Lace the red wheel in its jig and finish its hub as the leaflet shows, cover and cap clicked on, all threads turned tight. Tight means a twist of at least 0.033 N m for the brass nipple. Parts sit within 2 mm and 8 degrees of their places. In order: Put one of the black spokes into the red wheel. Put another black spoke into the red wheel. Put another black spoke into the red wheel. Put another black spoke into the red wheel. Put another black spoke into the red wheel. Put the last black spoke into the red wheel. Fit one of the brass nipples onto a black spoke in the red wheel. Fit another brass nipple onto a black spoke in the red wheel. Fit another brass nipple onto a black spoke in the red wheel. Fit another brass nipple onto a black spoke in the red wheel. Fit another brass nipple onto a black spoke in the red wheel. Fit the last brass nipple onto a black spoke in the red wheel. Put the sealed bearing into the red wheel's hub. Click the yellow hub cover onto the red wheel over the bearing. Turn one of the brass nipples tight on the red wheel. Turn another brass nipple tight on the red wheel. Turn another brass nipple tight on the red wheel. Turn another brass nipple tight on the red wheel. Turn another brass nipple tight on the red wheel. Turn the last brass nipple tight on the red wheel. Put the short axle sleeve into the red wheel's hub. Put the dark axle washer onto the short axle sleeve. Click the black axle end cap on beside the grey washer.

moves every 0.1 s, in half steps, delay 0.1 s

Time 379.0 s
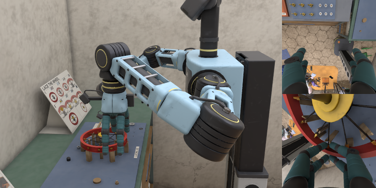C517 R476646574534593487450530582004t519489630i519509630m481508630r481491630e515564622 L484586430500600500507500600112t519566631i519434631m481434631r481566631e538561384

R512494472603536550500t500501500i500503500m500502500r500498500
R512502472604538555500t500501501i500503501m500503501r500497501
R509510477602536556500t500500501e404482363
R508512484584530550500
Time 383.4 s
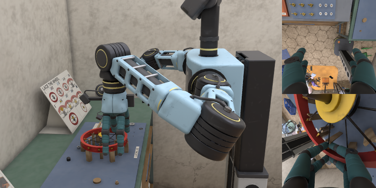C517 R476648575546582466448555565000t519493629i519506629m481505629r481495629e514570621 L484586430500600500507500600112t519566631i519434631m481434631r481566631e538560384

Ri500481489m500481489
hold
hold
R502500501500500500500
hold
hold
R503500502
R502500501
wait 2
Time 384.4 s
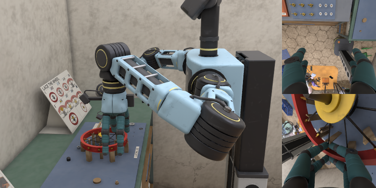C517 R476648575544584468448553567000t519493629i519506629m481505629r481495629e514569621 L484586430500600500507500600112t519566631i519434631m481434631r481566631e538560384

Rm500482489r500517489
Rt499509496i500486492m500487492r500513492
Rt500503499i500495498m500497498r500503498
R502498501502500501500t500499500i500501500m500504500r500496500
R502494501511504505500t500499500i500501500m500504500r500496500
R501490498527508510500
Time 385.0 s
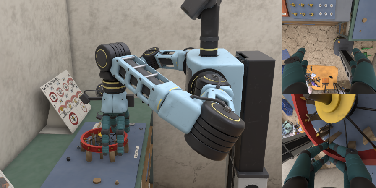C517 R476648575544584468448553567000t519491630i519507630m481507629r481493629e514569621 L484586430500600500507500600112t519566631i519434631m481434631r481566631e538560384

R504486493553518521500t500499499i500501499m500503500r500497500
R509484485576526533500
R512488477595532545500i500502500m500501500r500499500
R514494473605536551500t500496502i500504502m500506503r500494503
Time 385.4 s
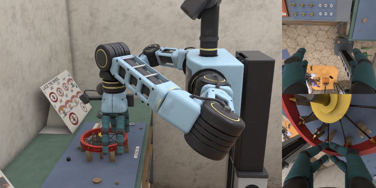C517 R476646574530595494452521585002t519490629i519508629m481511629r481489629e513561620 L484586430500600500507500600112t519566631i519434631m481434631r481566631e538560384

R511504474604538555500t500499501i500499500m500501501r500499501e412462391
R509510477599536557500t500498502i500504501m500502502r500498502
R508514484583528549500t499501500i500498499m500498499r500502499
R508514491563520539500t499499501i500503501m500500501r500500501
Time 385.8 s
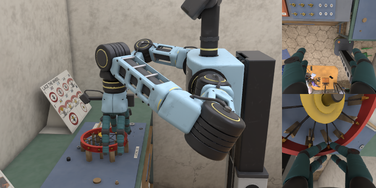C517 R477647571506588548475455586007t519488631i519510630m481513630r481487630e498557601 L484586430500600500507500600112t519566631i519434631m481434631r481566631e538560384

R507512497542514526500
R506508501525508516500t500502500i500500501m500498501r500502501
Rt500503499i500496499m500497499r500503499
R502504504t500503499i500495498m500496498r500504498
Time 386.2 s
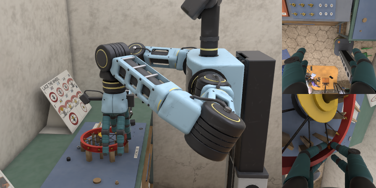C517 R478648571498573568490432573006t518489631i519511631m481512631r481488631e494560591 L485586430500600500507500600112t519566631i519434631m481434631r481566631e538560384

Ri500495498m500496498r500504498
hold
Ri500497499r500501500
hold
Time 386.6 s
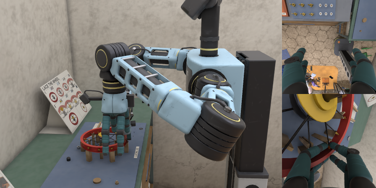C517 R478648571498573569491432572002t518491630i519509630m481508629r481492629e494560591 L484586430500600500507500600112t519566631i519434631m481434631r481566631e538560384

hold
Rt501505498i500491497m500494498r500506498
Rt501510495i500483492m500486493r500514493
Rt500514493i500478488m500481490r500519489
hold
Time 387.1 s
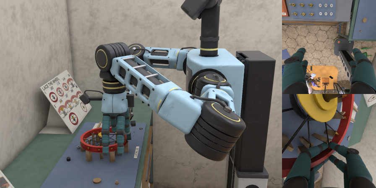C517 R478648571498573569490432572000t519492629i519508630m481506628r481494629e494560591 L484586430500600500507500600112t519566631i519434631m481434631r481566631e538560384

R503500502495498497500i500478488r500518490
R502498504485496491500t500510495i500482490m500486492r500514492
R502496508469490481500t500505498i500489495m500493497r500507497
R500494512451484472500t500505499i500490496m500495498r500506498
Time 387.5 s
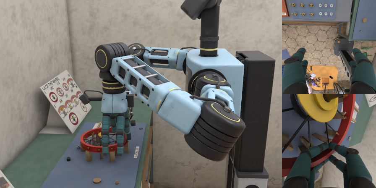C517 R478648571499575566488434574000t518493629i519507630m481505628r481494628e494560592 L484586430500600500507500600112t519566631i519434631m481434631r481566631e538560384

R500492514441480466500
R498494515433478463500t500507498i500487494m500492496r500509496
R497496517431476464500t500509496i500484492m500489494r500512494
R495498516431476464500t500510495i500482490m500487493r500514492
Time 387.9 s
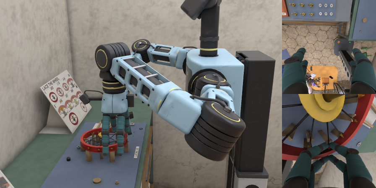C517 R478648572509591540470464588000t518492630i519508630m481506629r481494629e502557608 L484586430500600500507500600112t519566631i519434631m481434631r481566631e538560384

R495498516431476467500t500512494i500479489m500485492r500516491
R495500516431476467500t500513493i500477487m500483490r500518489
R495502516428476467500i500478487
R495504516427476469500
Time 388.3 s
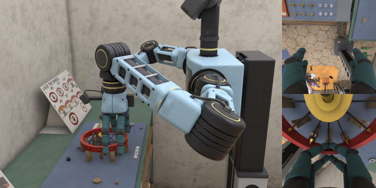C517 R477647573525597504454508589000t518493630i519507630m481505628r481494629e512561620 L484586430500600500507500600112t519566631i519434631m481434631r481566631e538560384

R493506515427476469500
R494508513428478472500
R495508511434480473500
R496508510444484480500
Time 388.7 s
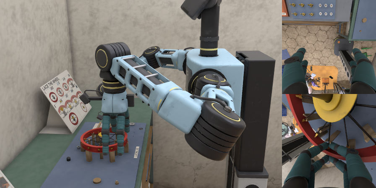C517 R476648575544584470448552568000t518492630i519507630m481505628r481495628e514569621 L484586430500600500507500600112t519566631i519434631m481434631r481566631e538560384

R499506506462488486500
hold
R503500502500500500500
R504498500519506507500e505478510
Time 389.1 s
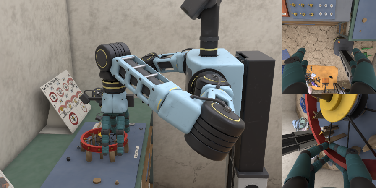C517 R476649575555569453450572548000t518492630i519507629m481505628r481495628e512575618 L484586430500600500507500600112t519566631i519434631m481434631r481566631e538560384

R506496499533510511500
R507494497540512515500t500512494i500483491m500486492r500514492
R507494497534512514500t500513494i500481490m500484491r500516491
R506496499521508508500t500512494i501483491m500486492r500514492
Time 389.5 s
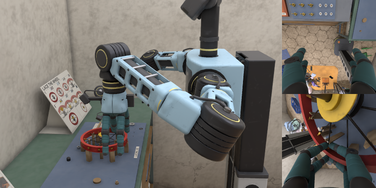C517 R476648575547580464448559562000t519492630i519507629m481505628r481495628e514569621 L484586430500600500507500600112t519566631i519434631m481434631r481566631e538561384

Rt500507497i501490495m500493496r500507496
Rt500505498i501492497m500496498r500505498
R502500501
Ri501492496
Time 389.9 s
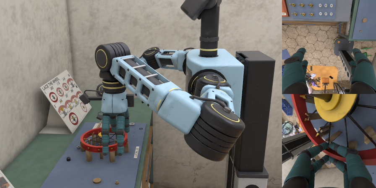C517 R476648575545583468449553567000t519491630i519507630m481506628r481494629e514569621 L484586430500600500507500600112t519566631i519434631m481434631r481566631e538561384

Rt500504498i501494497m500496498r500504498
Rt500501499i500498499m500499499r500502499
R502498501502500501500t500499500i500501500m500501500r500499500
R500494500511504505500t500499500i500501500r500499500
R499488497526508511500i500501500r500499500
